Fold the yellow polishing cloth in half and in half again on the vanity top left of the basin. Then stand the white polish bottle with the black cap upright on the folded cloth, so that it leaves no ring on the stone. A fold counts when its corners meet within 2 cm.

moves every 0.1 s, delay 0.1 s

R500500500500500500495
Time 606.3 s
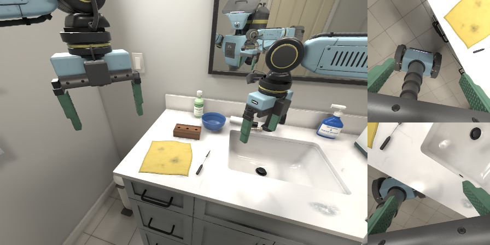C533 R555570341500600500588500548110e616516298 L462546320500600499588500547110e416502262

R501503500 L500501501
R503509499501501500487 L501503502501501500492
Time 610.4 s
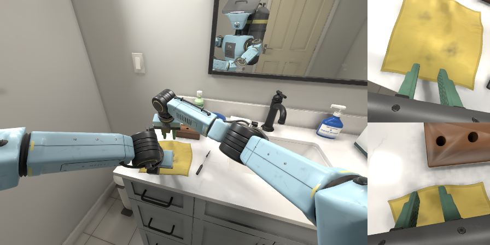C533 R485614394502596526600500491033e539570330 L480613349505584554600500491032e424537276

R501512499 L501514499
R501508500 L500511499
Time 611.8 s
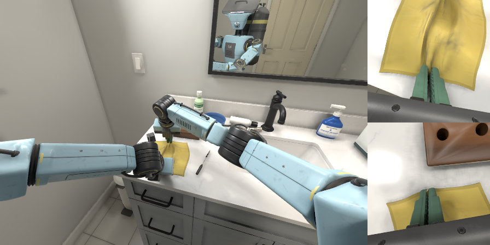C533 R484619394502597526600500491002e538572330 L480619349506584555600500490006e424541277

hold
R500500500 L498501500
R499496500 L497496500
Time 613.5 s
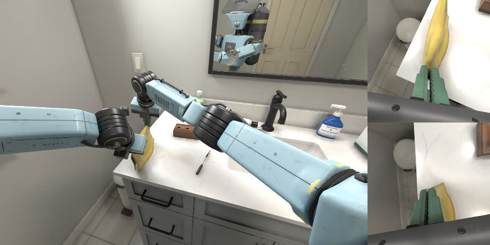C533 R461596395487595528598516491002e521556329 L456597352492583556598516491006e413524270

hold
hold
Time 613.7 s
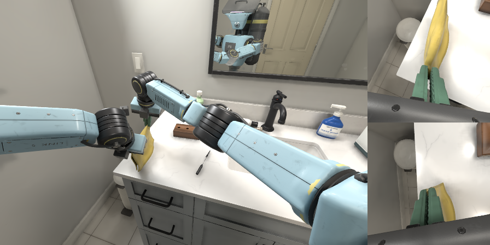C533 R461596396487595528598516491002e521556329 L456597352492583556598516491006e413524270

hold
hold
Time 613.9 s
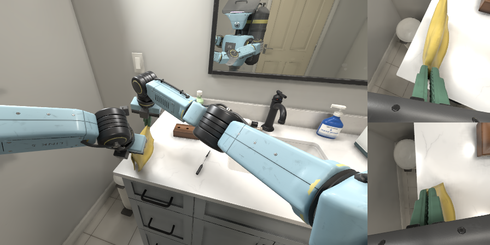C533 R461596395487595528598516491002e521556329 L456597352492583556598516491006e413524270

hold
hold
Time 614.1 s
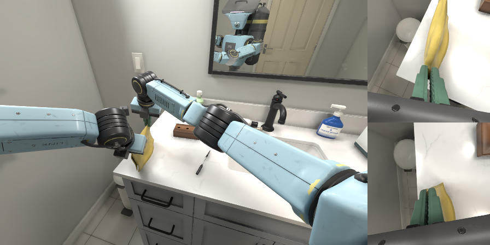C533 R461596395487595528598516491002e521556329 L456597352492583556598516491006e413524270

hold
hold
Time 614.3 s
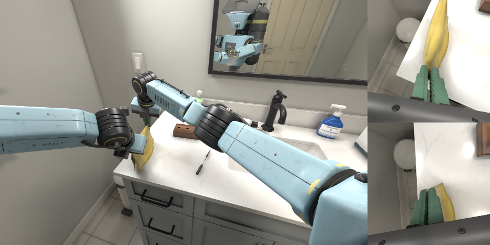C533 R461596395487595528598516491002e521556329 L456597352492583556598516491006e413524270

hold
hold
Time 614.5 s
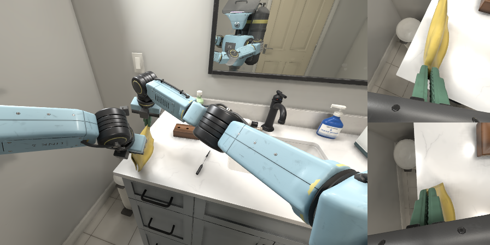C533 R461596395487595528598516491002e521556329 L456597352492583556598516491006e413524270

hold
hold
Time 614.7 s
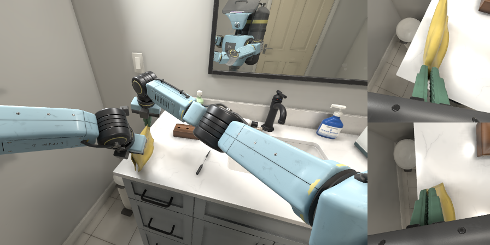C533 R461596395487595528598516491002e521556329 L456597352492583556598516491006e413524270

hold
hold
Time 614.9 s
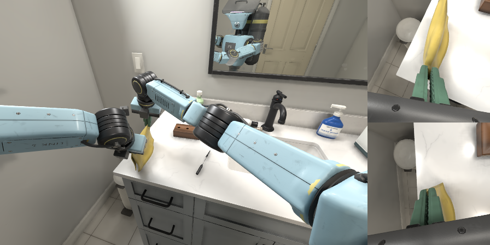C533 R461596395487595528598516491002e521556329 L456597352492583556598516491006e413524270

hold
hold
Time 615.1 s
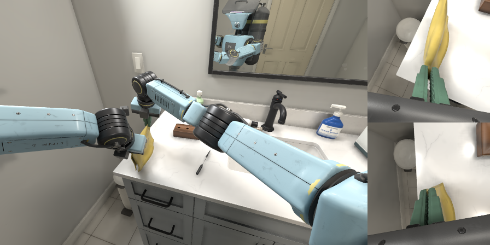C533 R461596395487595528598516491002e521556329 L456597352492583556598516491006e413524270

hold
hold
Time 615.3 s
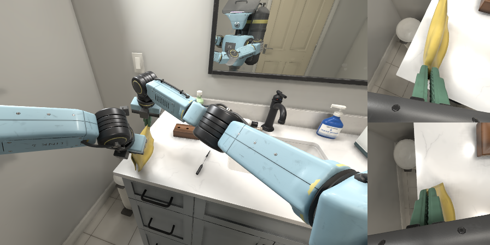C533 R461596395487595528598516491002e521556329 L456597352492583556598516491006e413524270

hold
R505502500 L505502500
R511504499500500501500 L512505499500500501500
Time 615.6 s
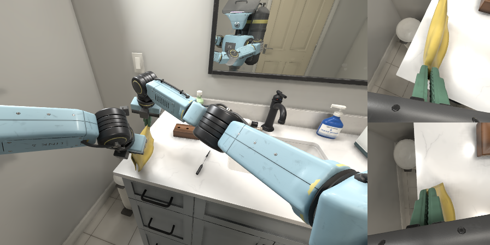C533 R461596395487595528598516491002e521556329 L457597352492583556598516491006e413524270

R519509499500500502500 L519509498500500502500
R524512498500500502500 L523512498500500502500
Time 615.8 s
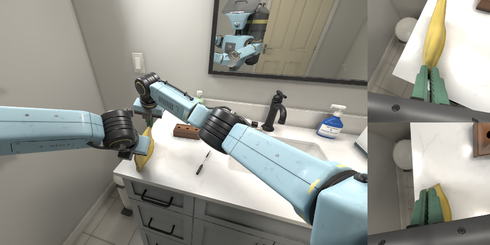C533 R464598395486595528598517491002e524559330 L460598351491583556598517491006e415525271

R527515498499500503500 L527515498500500502500
R529517498500500503500 L529517498500500502500
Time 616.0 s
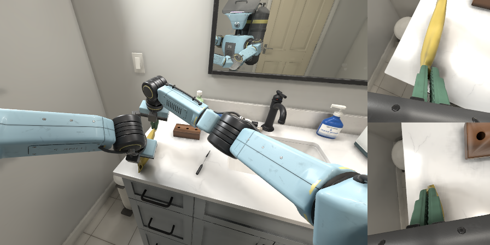C533 R470601395485595528598518491002e531563331 L465601351490583556598518491006e418526273

R530519497500500503500 L530519498501500503500
R529520497500500503500 L530519497501500503500
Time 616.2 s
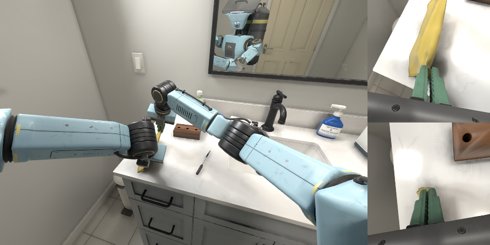C533 R476605394483594528597520491002e539568331 L472605350488582556598520491006e424528275

R529520497500500502500e534514497 L529520497500500502500
R528518498500500502500 L528519498500500502500e522524506
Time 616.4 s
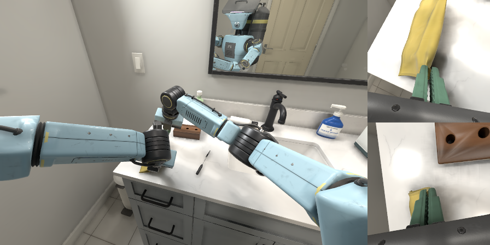C533 R483609393481594528597523491002e546573330 L478609349486582556597523491006e430531277

R525516498500500502500 L525516498500500502500e520524505
R521513498500500502500 L521512498500500502500e517519503
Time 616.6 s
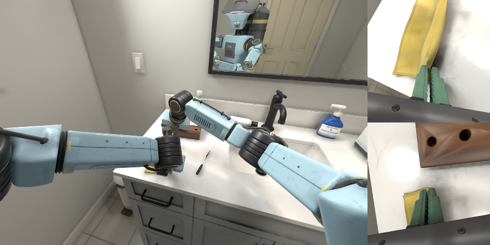C533 R489613393479594528597524491002e554575329 L484613349485582556597524491006e435536279

R516508498 L517508498e513515501
R512505499500500501520 L512506498501500501516e509513501
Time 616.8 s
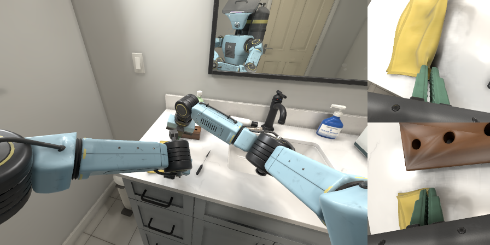C533 R493615392478593528596525491002e559577328 L489616349484581556596525491006e439541279

R506502500 L506502500
L502500500500500500500
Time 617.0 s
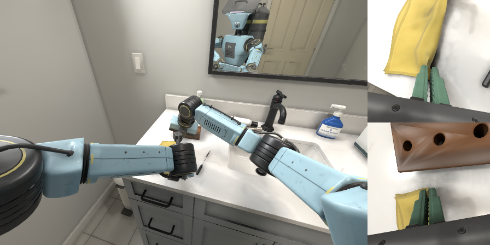C533 R495616392478593528596526491010e562578327 L491617348483581556596526491014e441543280

L500500500
hold
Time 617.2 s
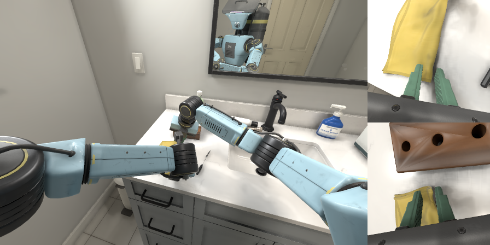C533 R495616392478593528596526491022e562578327 L491616348483581556596526491022e442544280

R502499500 L501499500
R503496500 L502497500
R504492500 L504491500
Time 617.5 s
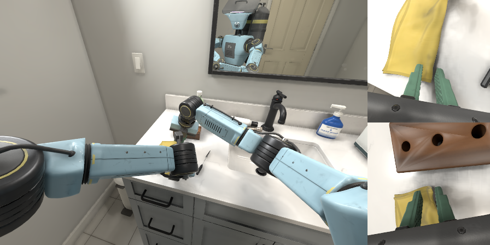C533 R496616392478593528596526491022e562578327 L491616348483581556596526491022e442544280

R504486500 L504486499
R505481499 L505481499
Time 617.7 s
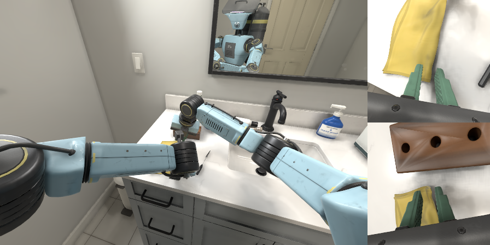C533 R496614392478593528596526491022e563578327 L492615348483581556596526491022e442543280

R505479499 L505478500
R504486500 L504486500
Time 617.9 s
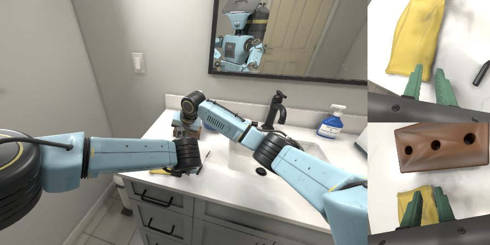C533 R497610392478593528596526491022e564576328 L493611348483581556596526491022e442540280

hold
L500500500
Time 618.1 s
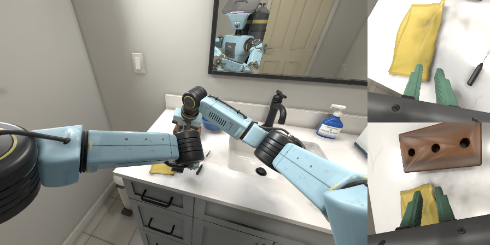C533 R498607392478593528596526491022e565575328 L494607348483581556596526491022e442538280

hold
L500500499
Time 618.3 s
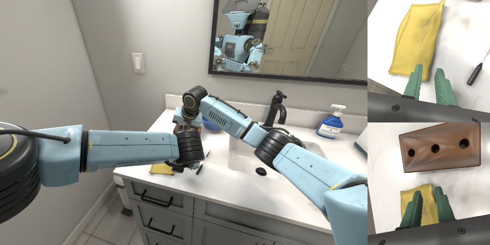C533 R498607392478593528596526491022e565575328 L494607348483581556596526491022e443538280

R499500499500498500500 L499499494
R498500498500495499505 L497498488
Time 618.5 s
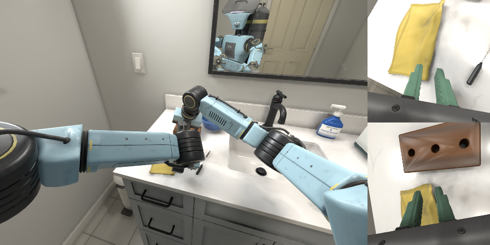C533 R498607392478593528596526491022e565575328 L494607348483581556596526491022e443538280

R497500496500492498500 L496497478
R496500494499488497506 L494496468
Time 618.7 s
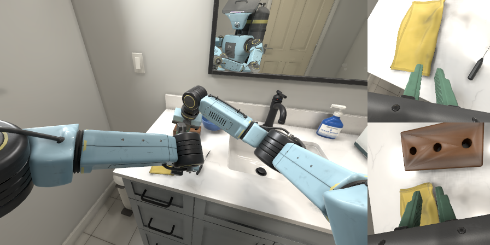C533 R498607391477593527597525496027e565575328 L493606344483581556596526491022e441537279

R495500492499485496500 L492494459
R494500491500483495503 L491493454
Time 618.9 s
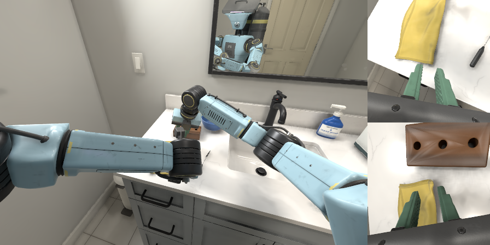C533 R497607390477594524597523505030e564574329 L492605336483581557596526491022e437535279

R494501491500482495500 L490494450
R495500491499482495504 L490494450
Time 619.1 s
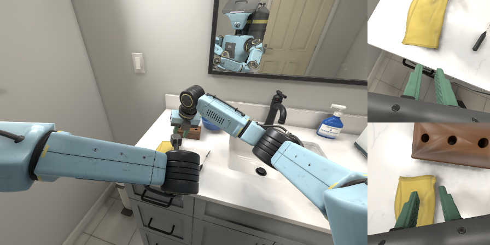C533 R496607388477595521596519519033e563574329 L489604326484581557596526491022e432531278

R495500491499482495500 L490494450
R494501491500483496504 L490494452e486493495
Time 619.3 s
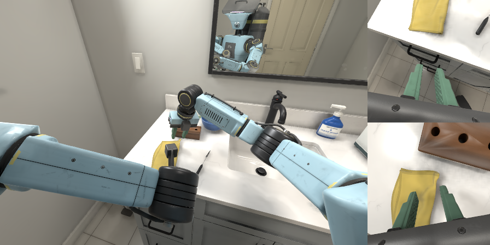C533 R494607386478596517594515532037e562573330 L487602315484581557596526491022e428529277

R494501491500482496500 L492494456e490497497
R495500491500482495503 L493495463e494497498
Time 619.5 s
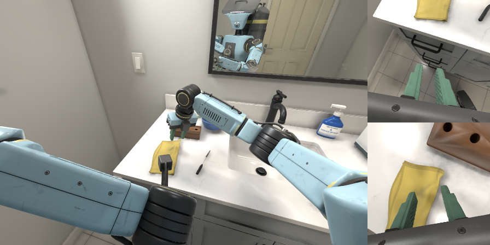C533 R493607384479597514589513544041e561572330 L485601304484581557596526491022e426527275

R495499491500482495500 L495497474
R495501491499482495504 L497498484
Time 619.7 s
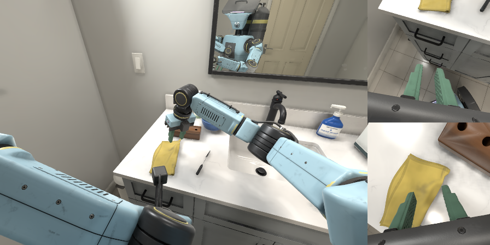C533 R492607382481598512583509556044e560571331 L483600297483581557596526491022e424526275

R495500492499482495500 L498499493
R495501491499483495503 L499500498
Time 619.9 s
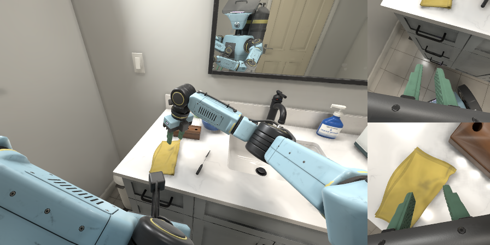C533 R491607380483598508574507567048e558570331 L483599294483581556596526491022e424526275

R495501491500482495500
R495500492500482496504
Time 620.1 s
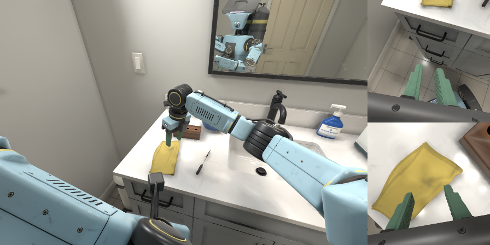C533 R490607378486599506565505576051e556570331 L483599294483581556596526491022e424526275

R495500492499483496500
R495500491499483495503
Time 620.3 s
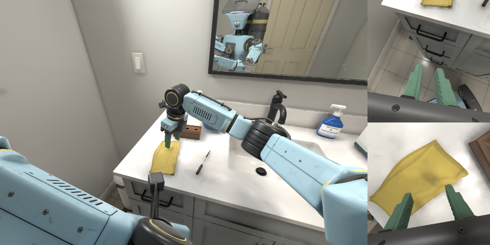C533 R489607376489599504554503584055e555569332 L483599294483581556596526491022e424526275

R495500491500482495500
R495500492500482495504
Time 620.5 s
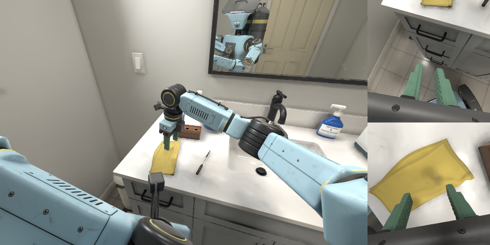C533 R488607374492600502542502591058e553568332 L483599294483581556596526491022e424526275

R495502492500483495500
R496504493499485496500
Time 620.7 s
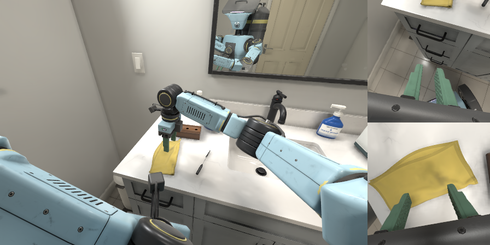C533 R486607373496600501529500596062e551567332 L483599294483581556596526491022e424526275

R497507495499488497500
R498509496500491498500
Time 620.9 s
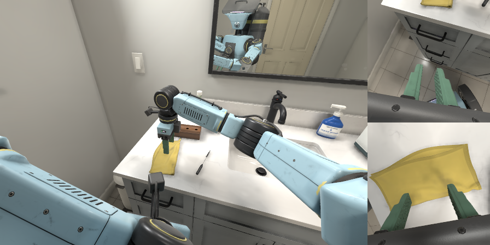C533 R486608371498600500519500598062e549567332 L483599294483581556596526491022e424526275

R499510497500495499500
R499508499500498499500
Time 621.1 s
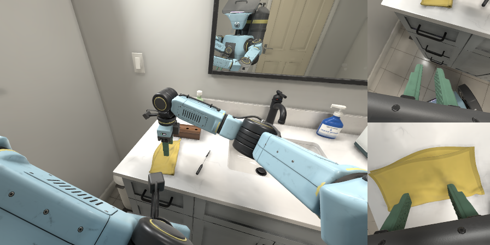C533 R485610370500600500513500599062e548568332 L483599294483581556596526491022e424526275

R500505500
hold
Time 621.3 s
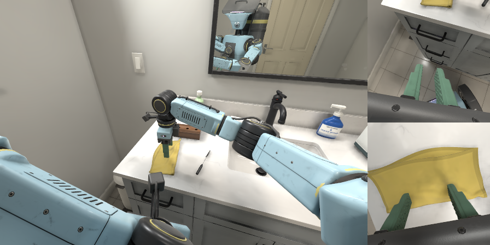C533 R485612370500600500512500599062e548568332 L483599294483581556596526491022e424526275

R500500500
hold
R500501500
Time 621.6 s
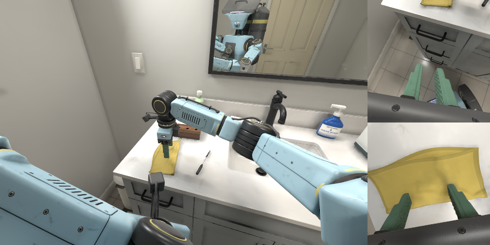C533 R485612370500600500512500599062e548568332 L483599294483581556596526491022e424526275

R501506501
R502512501
